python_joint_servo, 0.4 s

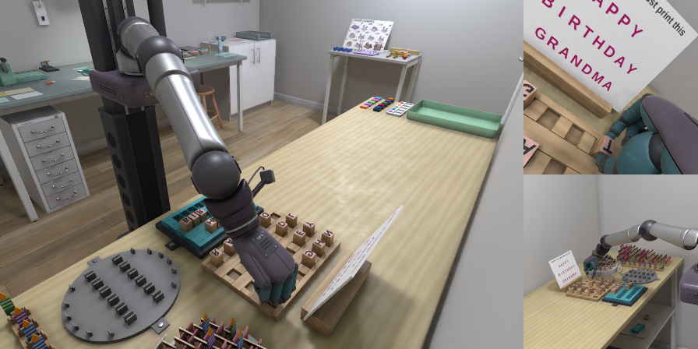R joints 23 90 4 19 18 38 -37, 806 -237 39, 0 0 -100, 100 4 0, 6, tips 15 31 124, 16 61 125, 6 44 72, -9 40 63, -21 39 57. Torso joints 752. Camera 1024 -537 503, -55 66 -51, 76 65 2
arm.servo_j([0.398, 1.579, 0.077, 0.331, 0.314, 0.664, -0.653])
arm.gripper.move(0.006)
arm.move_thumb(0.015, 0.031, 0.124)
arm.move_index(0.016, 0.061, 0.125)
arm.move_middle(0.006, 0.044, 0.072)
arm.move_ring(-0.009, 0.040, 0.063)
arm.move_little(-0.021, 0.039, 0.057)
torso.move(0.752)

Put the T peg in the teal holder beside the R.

arm.servo_j([0.400, 1.487, 0.074, 0.419, 0.311, 0.666, -0.640])
arm.gripper.move(0.000)
arm.move_thumb(0.020, 0.070, 0.104)
arm.move_index(0.024, 0.023, 0.104)
arm.move_middle(0.006, 0.044, 0.067)
arm.move_ring(-0.010, 0.040, 0.059)
arm.move_little(-0.021, 0.039, 0.054)
